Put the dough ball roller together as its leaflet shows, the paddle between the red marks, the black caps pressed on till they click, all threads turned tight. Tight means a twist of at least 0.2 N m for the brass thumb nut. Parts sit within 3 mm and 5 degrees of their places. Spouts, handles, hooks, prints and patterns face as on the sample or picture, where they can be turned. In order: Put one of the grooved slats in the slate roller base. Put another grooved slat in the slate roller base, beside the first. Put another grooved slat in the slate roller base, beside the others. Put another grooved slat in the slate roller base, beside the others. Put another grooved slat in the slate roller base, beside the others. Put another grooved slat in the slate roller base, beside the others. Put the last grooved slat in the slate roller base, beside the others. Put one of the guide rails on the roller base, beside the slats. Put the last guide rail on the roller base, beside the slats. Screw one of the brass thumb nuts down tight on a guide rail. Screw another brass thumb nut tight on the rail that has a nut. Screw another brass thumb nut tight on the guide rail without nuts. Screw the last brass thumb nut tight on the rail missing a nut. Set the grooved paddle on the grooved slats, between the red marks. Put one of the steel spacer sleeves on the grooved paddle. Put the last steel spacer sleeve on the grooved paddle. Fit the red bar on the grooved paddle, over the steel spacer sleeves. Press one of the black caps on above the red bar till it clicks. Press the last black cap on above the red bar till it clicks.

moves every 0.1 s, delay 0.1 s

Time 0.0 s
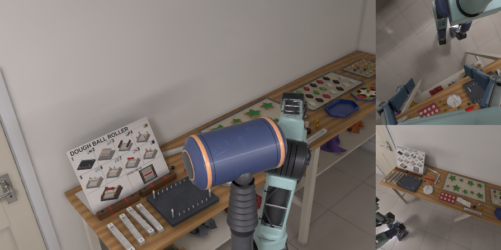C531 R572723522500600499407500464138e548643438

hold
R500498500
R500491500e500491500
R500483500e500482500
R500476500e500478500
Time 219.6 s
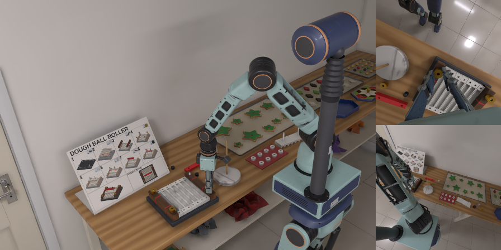C531 R507783579500600500472500404024e554641556

R499500500499557500500
R499500499499557500500
R499500499499557501500
R499500499499556500500e497510478
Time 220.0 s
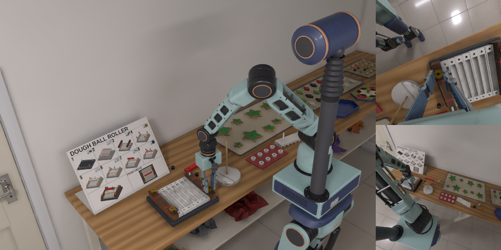C531 R507783579500600501409501458024e552644547

R499500499499557500500
R499500499500558500500
R499500499500557500500
R499500499499556501500e496513479
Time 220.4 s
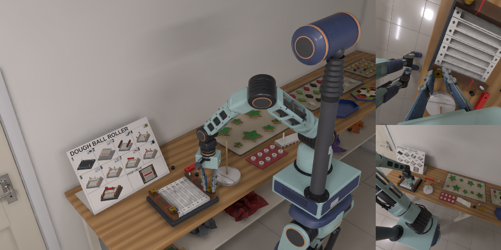C531 R507783579501600501409500541024e551649538

R498500499499556500500
R498500499499557500500
R498500499499557500500
R498500499499558500500e496517481
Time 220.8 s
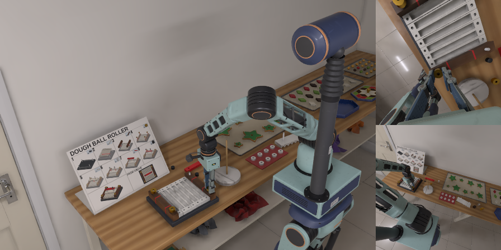C531 R507783579501600500470500595024e549655529

R498500499499557500500
R498500500499555500500
R498500500499548500500
R498500500499537500500e497512491
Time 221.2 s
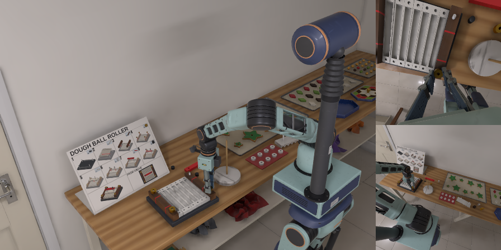C531 R507783579501600500550500587024e548661522

R498500500499521501500
hold
hold
R498500500500499500513
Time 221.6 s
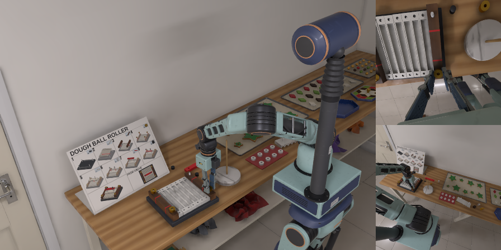C531 R507783579500600500571500570024e547665519

hold
hold
hold
R501501500499498500500
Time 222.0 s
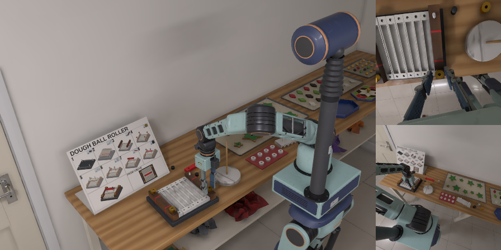C531 R506783579501600500571500571037e547665519

R501501500500486500500
R501500500500471500500
R501500500500456500500
R500500500500446500500e503486514
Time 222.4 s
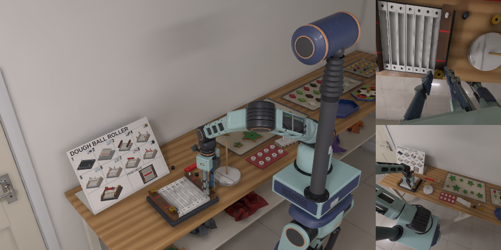C531 R507783579501600500547500588037e548662521

R500500500501442501500
R500499500501442501500
R500499500500442500500e503485518
R500500500500441500500
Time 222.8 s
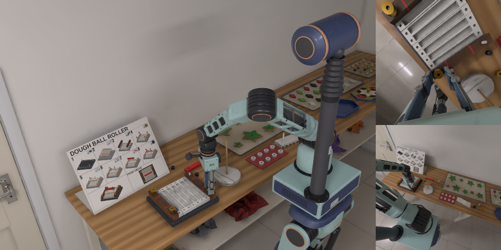C531 R506783579500600500464500593037e549656528

R500500500501441500500
R500499500501442500500
R500499500500442500500e503488520
R500500500500441500500
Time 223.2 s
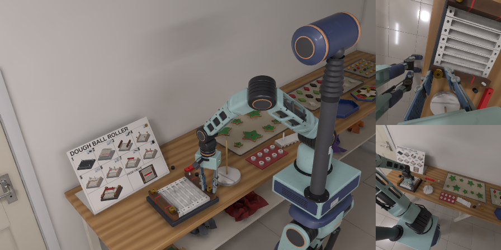C531 R506783579501600501405500532037e551650537

R500500500501441500500
R500499500501442500500
R500499500500442500500
R501500500500441500500e503492521
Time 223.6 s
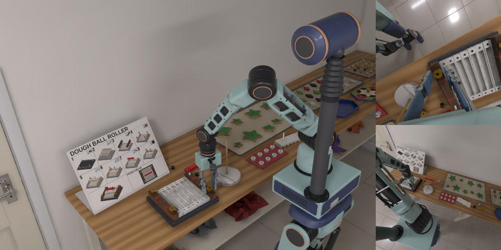C531 R506782579500600501415501447037e552645546

R501500501500442500500
R500500500500442500500
R500500500501442500500
R500499500501442500500
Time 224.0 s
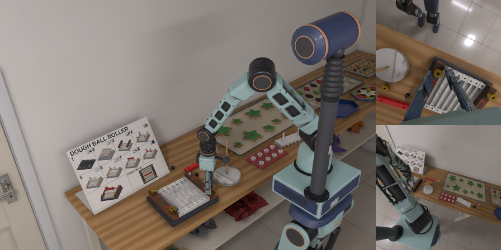C531 R506783579500600500486500401037e553642556

R500499500500441500500
R500500501500442500500e503498518
R500500500500442500500
R501500499501442500500
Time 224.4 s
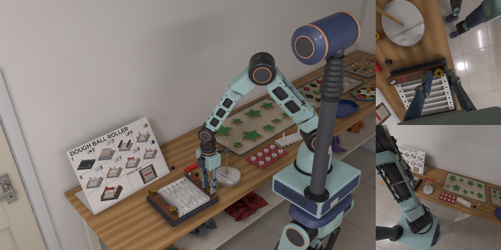C531 R506782579500600500568500427037e555640564

R500500500501442500500
R500500500500442500500
R500500500500442500500
R501500501500442500500e502501517
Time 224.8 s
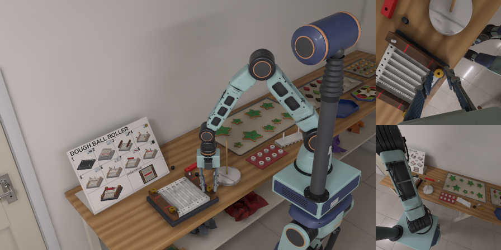C531 R506782578500600499600500505037e556640573

R501500500501442500500
R500500500501442500500
R500500500500442500500
R500500500500443499500
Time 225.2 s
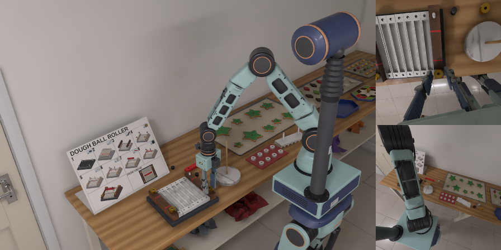C531 R506782578500600500560500580037e557640580

R501500500500452500500e503505523
R500500500500463500500e504506526
R500500501500479500500
hold
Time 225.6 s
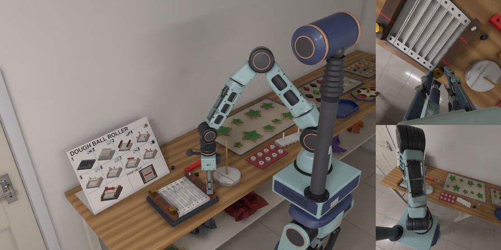C531 R507782578501600500499500600037e559642590

hold
hold
hold
R500500500500500500476
hold
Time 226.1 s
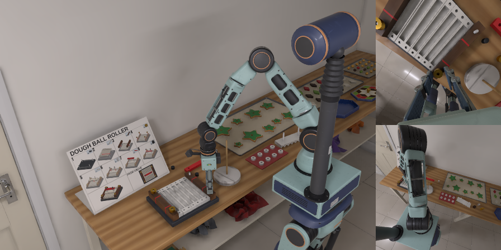C531 R506782578501600500497500600037e559643592

hold
hold
hold
hold
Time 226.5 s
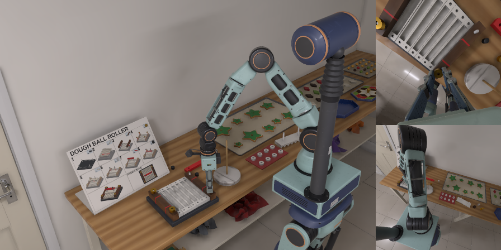C531 R506782578501600500496500600025e559643592

R500500500500508500500e501501504
R500500501500522500500
R500500501500537500500
R500500500500549500500
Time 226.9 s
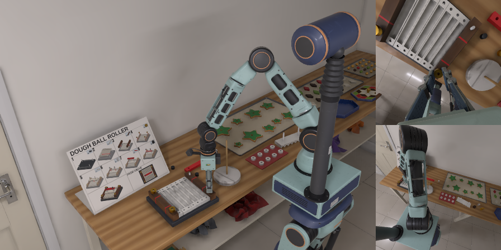C531 R506782578500600500512500599024e559643592

R500500500500556500500
R500500500499558500500
R500500500499559500500
R500500500500559500500
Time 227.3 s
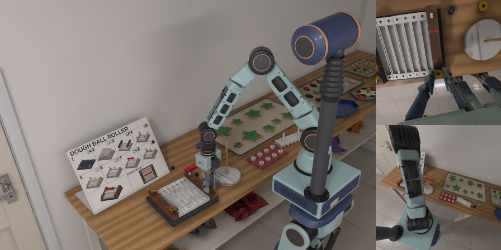C531 R507782578500600499579500562024e558641585

R500500500500559501500
R500500500500559501500
R500500500500558500500
R499500500499558500500
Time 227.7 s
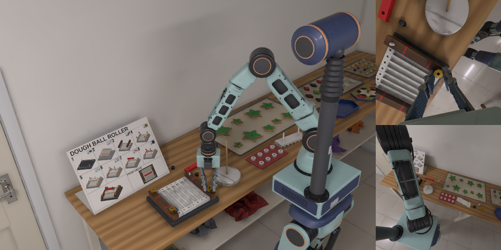C531 R507782579500600500598500478024e557640577

R499500500499558500500
R499500500500559500500e497500477
R499500500500559500500
R499500500500559500500
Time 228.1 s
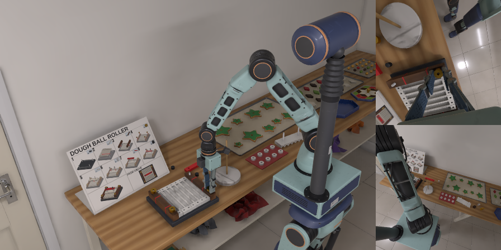C531 R507782579500600500546500411024e556640569

R499500500499558500500
R499500500499558500500
R499500500499558500500e496504478
R499500500500558500500
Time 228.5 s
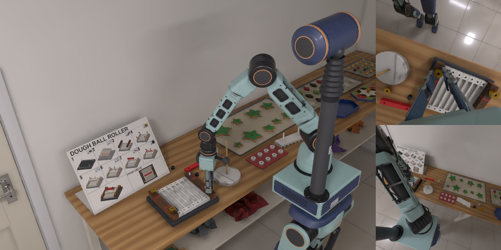C531 R507782579500600500461500408024e555641560

R499501500500558500500
R499501501499559501500
R499501501500559500500
R499501501500559500500
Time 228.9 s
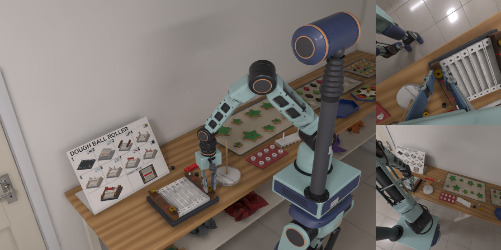C531 R507782579500600500404500471024e553643551

R499501500500558500500e496509477
R499501500500558500500
R499501500500558500500
R499501500499559500500e496513477
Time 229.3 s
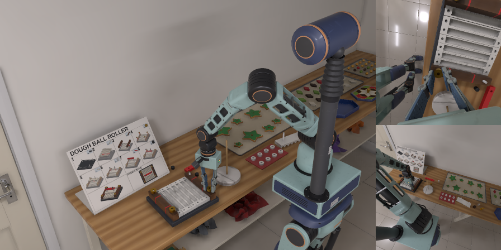C531 R507782579501600500416500555024e551647542

R499501500499559500500
R499501500499558500500
R500501500499558499500e495517478
R500501500499558499500e494521474
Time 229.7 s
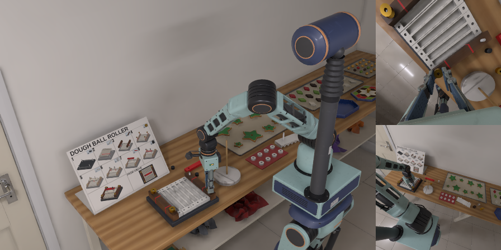C531 R507782579500600500489500599024e550652533

R500501500500554500500
R499501500500544500500
R499501500499529500500
R499501500499513500500
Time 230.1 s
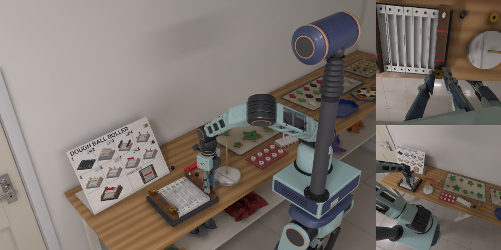C531 R507782579500600500562500578024e548659524

hold
hold
R499501500500499500513
hold
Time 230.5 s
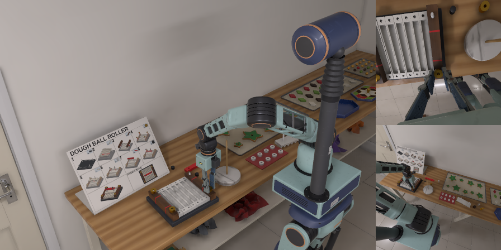C531 R507782579500600500571500570024e548660523

hold
hold
R502501500500498500500
R501501500500486500500
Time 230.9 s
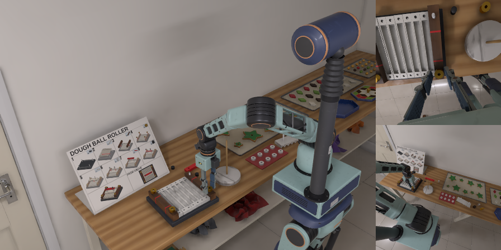C531 R506783579500600500571500571038e548660523

R500500500500472500500e501494507
R500500500500458500500
R501500500501449500500
R500499500501444500500
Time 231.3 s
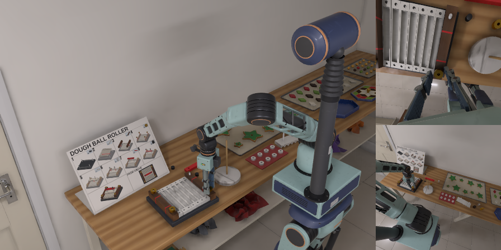C531 R507783579500600500540500592037e548658526

R500499500500444500500e503487518
R500500500500444500500
R500500500501444500500
R500500500501444500500
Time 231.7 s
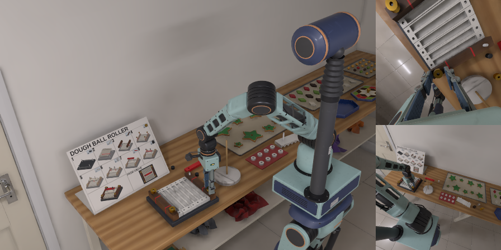C531 R507783579501600500458500591037e550651534

R500500500500445500500
R500500500500444500500
R500499500500444500500e503491518
R500499500500444500500
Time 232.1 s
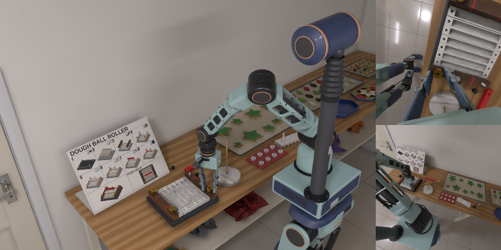C531 R507783579501600501405500530037e552646543

R500500500501444500500
R500500500501445500500
R501500500500444500500
R500500500500444500500
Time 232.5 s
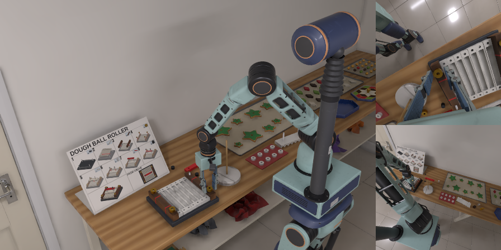C531 R507783579500600501414501449037e553643551

R500500500500444500500
R500500500500445500500
R501500500500445500500e503497517
R500500500501444500500
